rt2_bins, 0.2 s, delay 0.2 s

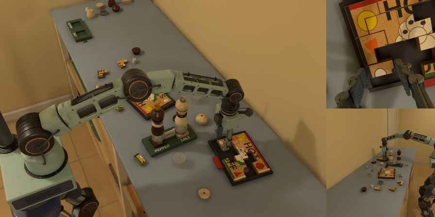R 704 -119 39, 0 0 -100, -12 -99 0, 56. Base. Camera 97 -806 1135, 30 63 -72, 90 -43 0

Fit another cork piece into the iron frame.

0 109 128 140 130 125 133 152 128 128 128
